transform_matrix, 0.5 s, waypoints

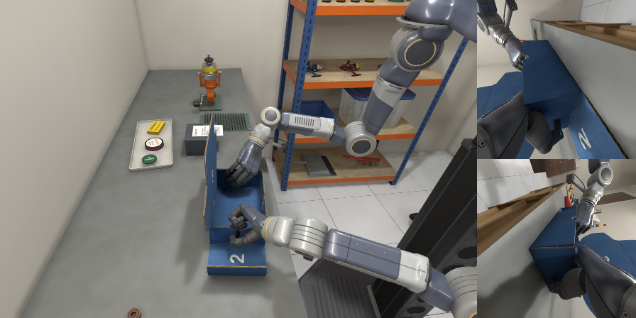R 533 -103 27, 64 15 -76, -12 99 9, 4, tips 13 34 125, 20 53 124, 4 53 124, -12 54 122, -28 55 109. L 533 103 29, 80 10 -59, -13 99 0, 0, tips 16 -35 107, 20 -48 107, 7 -46 62, -10 -42 56, -22 -42 51. Base. Camera 487 532 616, 4 -79 -61, -100 -6 1
right matrix: -0.761 -0.116 0.638 0.533 -0.027 0.989 0.146 -0.103 -0.648 0.094 -0.756 0.027; gripper: 0.004; thumb: 0.013 0.034 0.125; index: 0.020 0.053 0.124; middle: 0.004 0.053 0.124; ring: -0.012 0.054 0.122; little: -0.028 0.055 0.109
left matrix: -0.583 -0.125 0.803 0.533 -0.075 0.992 0.100 0.103 -0.809 -0.002 -0.588 0.029; gripper: 0.000; thumb: 0.016 -0.035 0.107; index: 0.020 -0.048 0.107; middle: 0.007 -0.046 0.062; ring: -0.010 -0.042 0.056; little: -0.022 -0.042 0.051
base: 0.000 0.000 0.000

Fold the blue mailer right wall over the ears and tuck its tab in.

right matrix: -0.740 -0.128 0.661 0.535 -0.035 0.988 0.152 -0.102 -0.672 0.089 -0.735 0.002; gripper: 0.000; thumb: 0.017 0.057 0.116; index: 0.021 0.046 0.121; middle: 0.004 0.049 0.122; ring: -0.012 0.050 0.121; little: -0.027 0.052 0.109
left matrix: -0.579 -0.123 0.806 0.535 -0.076 0.992 0.097 0.102 -0.812 -0.005 -0.584 0.028; thumb: 0.016 -0.032 0.107; index: 0.020 -0.049 0.108; middle: 0.007 -0.045 0.063; ring: -0.010 -0.043 0.056
